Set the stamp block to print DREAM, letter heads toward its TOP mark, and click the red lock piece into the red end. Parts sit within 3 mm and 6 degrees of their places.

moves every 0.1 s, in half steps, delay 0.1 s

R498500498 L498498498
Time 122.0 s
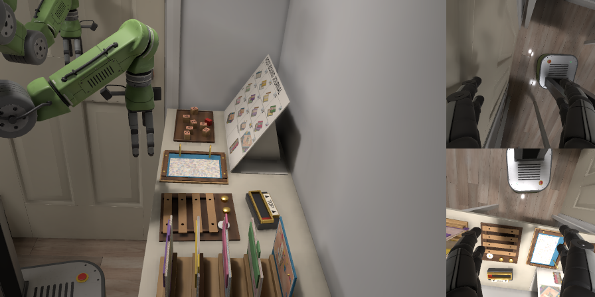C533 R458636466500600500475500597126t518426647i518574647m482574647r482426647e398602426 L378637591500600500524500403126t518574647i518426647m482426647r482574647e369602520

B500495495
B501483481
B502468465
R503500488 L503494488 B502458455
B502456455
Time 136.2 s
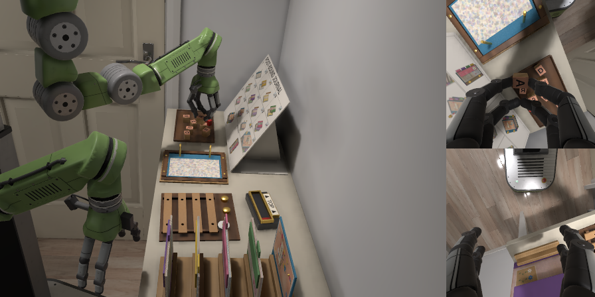C533 R455664387500600500532500595126t518426647i518574647m482574647r482426647e384629386 L499661544501600501418500557021t518518646i518481646m482493642r482507642e438617501

L536500358498600500500
L542500357498600502500
L550500361498602502500
L559500365498602500500
L565500368498600498500
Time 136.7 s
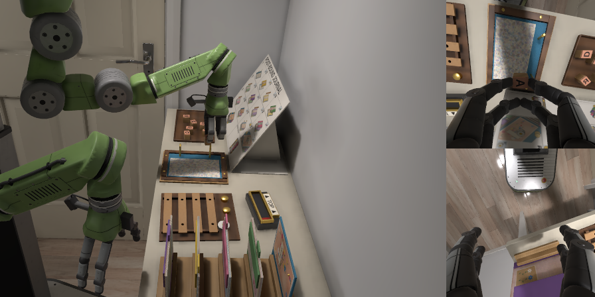C533 R455664387500600500532500595126t518426647i518574647m482574647r482426647e384629386 L509661509499600501492499600021t518518646i518481646m482493642r482507642e437616488

L569498372498600498500
L573500376498600500500
L578504380498598500500
L576516388498594498500
L573528400498586498500
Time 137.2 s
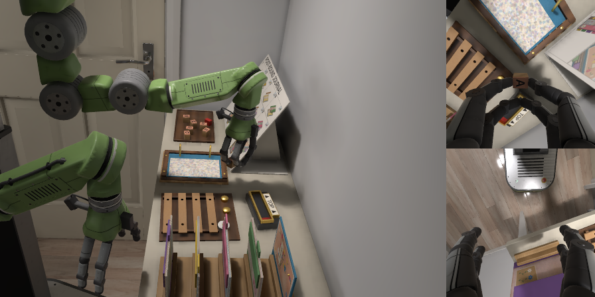C533 R455664387500600500532500595126t518426647i518574647m482574647r482426647e384629386 L527661477498600501572501570021t518518646i518481646m482493642r482507642e452611479

L558540421498570498500
L543542442498552496500
L524536465498532496500
L511526483498516496500
L504514496
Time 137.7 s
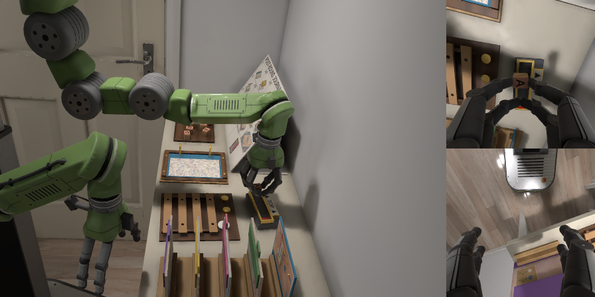C533 R455664387500600500532500595126t518426647i518574647m482574647r482426647e383629386 L541670458499600500598501522021t518518646i518481646m482493642r482507642e465610471

hold
L498500500
hold
hold
hold
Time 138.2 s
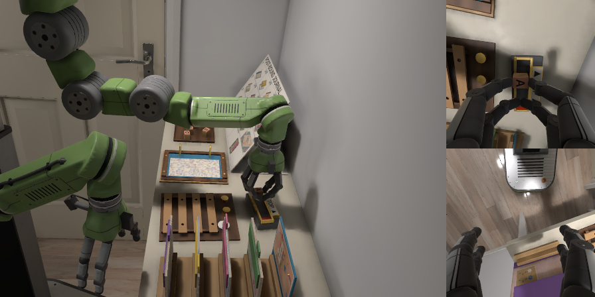C533 R455664387500600500532500595126t518426647i518574647m482574647r482426647e383629386 L541672458500600500598500519021t518518646i518481646m482493642r482507642e465611471

hold
hold
hold
hold
hold
L500498502
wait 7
L502498500
L502498500502502500500
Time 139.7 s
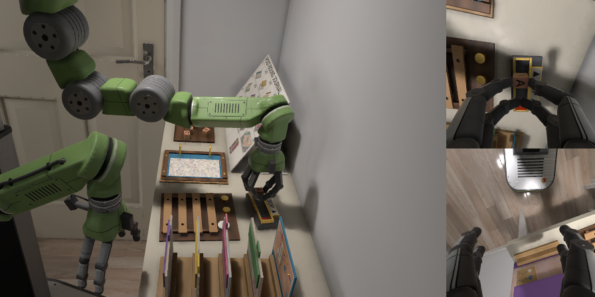C533 R455664387500600500532500595126t518426647i518574647m482574647r482426647e383629386 L542672458500600500598500519021t518518646i518481646m482493642r482507642e465611471

L502498500
L498502500500500500500e504506500
L498506500e504512500
Re502498500 L496510500e502516500
Re502496500 L498508500e502512500
